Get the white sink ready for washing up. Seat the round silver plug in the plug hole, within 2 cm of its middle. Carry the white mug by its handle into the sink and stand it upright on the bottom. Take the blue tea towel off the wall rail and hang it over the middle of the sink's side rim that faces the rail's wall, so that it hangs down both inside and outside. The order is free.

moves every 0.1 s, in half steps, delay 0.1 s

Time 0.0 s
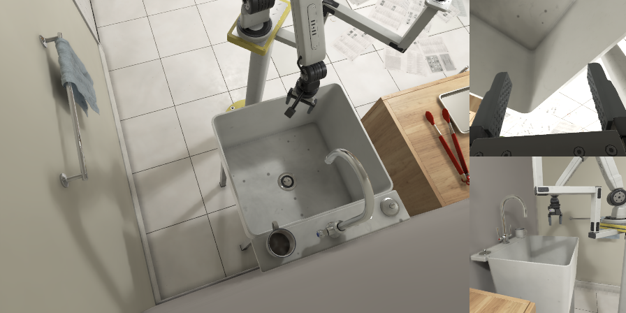C570 R557733385500600500410500544068

hold
R503502497498498499500
R507504492496496499500
R516508481493492497500
R525512469487486495495
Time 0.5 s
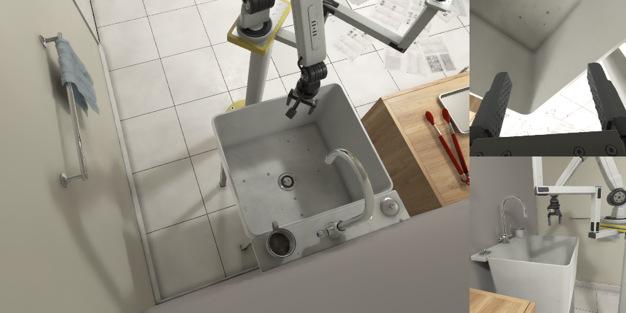C570 R559733383501600497409502541068

R536516456481480493500
R546520443476474491497
R553524435474472490500
R556526432471470491497
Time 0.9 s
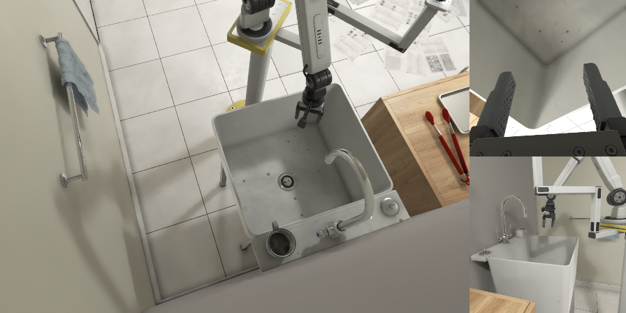C570 R568738372509598482404513523061

R557526430469470492500
R558526428467470491497
R558526428466472493500
R558524428465472495497
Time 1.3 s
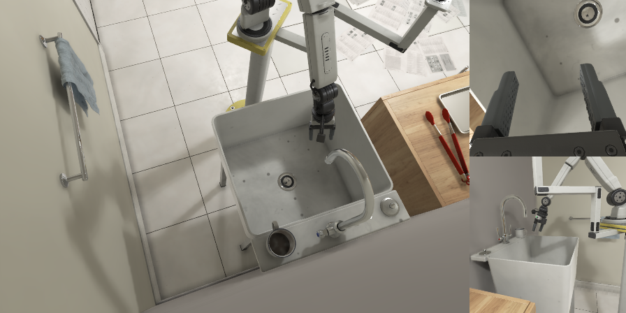C570 R580743357520591463402521497055

R560524429465474495500
R560524429465474495497
R562526429465474497500
R563526430462476498500
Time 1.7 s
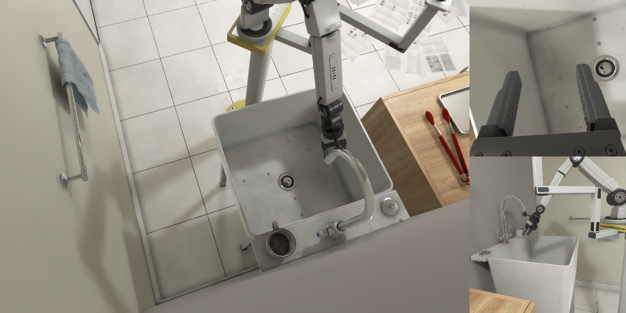C570 R593749342532578446406520473049

R568526430462478498500
R572526429462478498495
R582526431462478498500
R592526433464478499500
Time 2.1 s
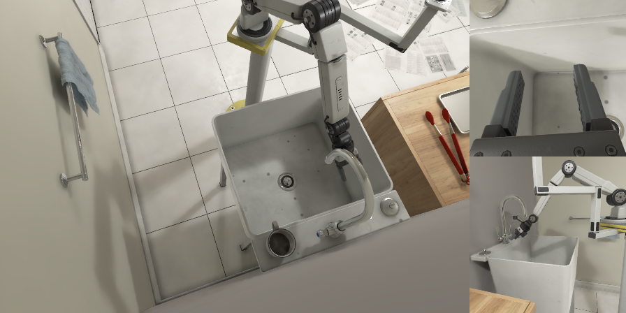C570 R609754327542561433412510454044

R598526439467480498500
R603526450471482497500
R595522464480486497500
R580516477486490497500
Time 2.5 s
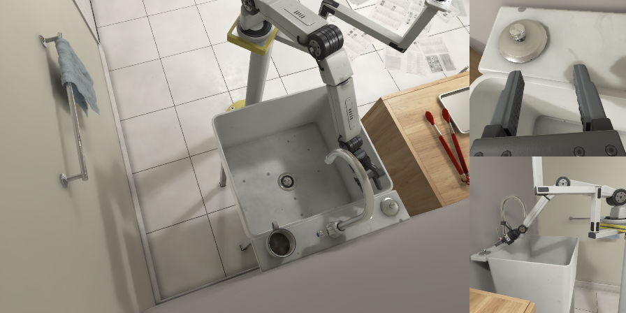C570 R630760316552546428419501442044

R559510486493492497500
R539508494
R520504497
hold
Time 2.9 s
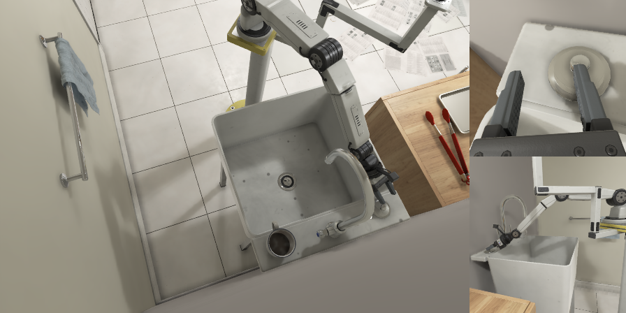C570 R639761314555542428421500439044

hold
hold
R496496500502500501500
R489494500505500504500
R476490495512502509500
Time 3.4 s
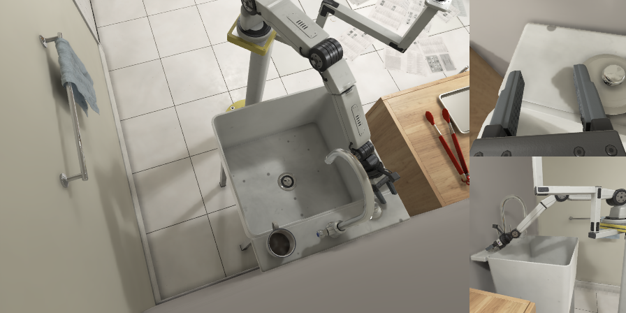C570 R638761314555544429421500439044

R466486493516506513500
R458486488522508515500
R454490486525506518500
R456492485523506518500
